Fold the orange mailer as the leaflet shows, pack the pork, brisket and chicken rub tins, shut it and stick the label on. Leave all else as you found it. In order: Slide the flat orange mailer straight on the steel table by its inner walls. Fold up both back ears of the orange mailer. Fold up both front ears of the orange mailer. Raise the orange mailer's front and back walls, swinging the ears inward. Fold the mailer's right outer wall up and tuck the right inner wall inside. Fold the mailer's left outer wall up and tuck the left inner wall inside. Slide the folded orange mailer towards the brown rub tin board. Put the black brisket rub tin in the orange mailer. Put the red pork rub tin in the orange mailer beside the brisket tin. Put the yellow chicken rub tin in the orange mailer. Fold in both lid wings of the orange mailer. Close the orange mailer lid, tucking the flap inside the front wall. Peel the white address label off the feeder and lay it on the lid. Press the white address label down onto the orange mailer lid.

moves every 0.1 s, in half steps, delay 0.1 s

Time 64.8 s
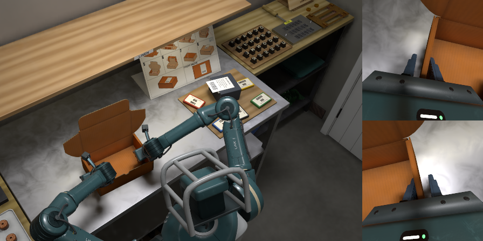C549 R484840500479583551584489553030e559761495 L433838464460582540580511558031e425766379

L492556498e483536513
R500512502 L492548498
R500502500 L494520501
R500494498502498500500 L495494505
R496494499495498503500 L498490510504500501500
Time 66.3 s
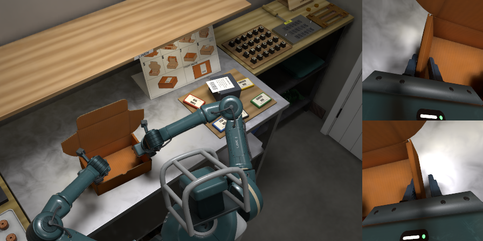C549 R482839499475589538583499556030e564764498 L434838467474589537583500556030e421772378

hold
hold
hold
R500502500
L500500498
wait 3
R500506498508502500500
R500512498517504498500 L500500500500500502500
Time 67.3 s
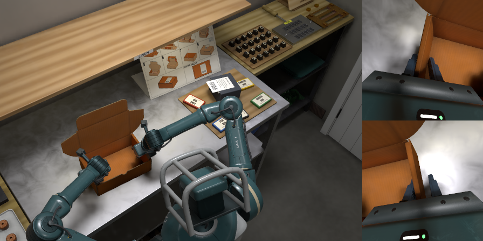C549 R482839499475589538583499556030e563765498 L434838466474589537583500556030e421772378

R498512500521504497500 L495500497502500509500
R498512500521504499500 L489498495504498517500
R500516498513504499500 L485496495503496521500
L485498495504498519500
L490498498504500511500
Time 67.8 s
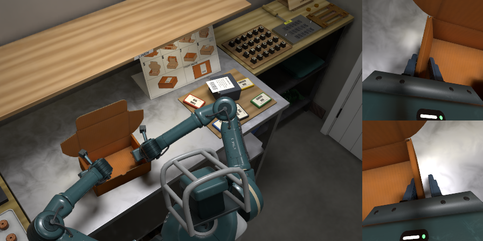C549 R481839499478583551585490552030e557762494 L432837465464585539581508557030e422770379

L494500499
R502516500504500499500
hold
hold
L497510497
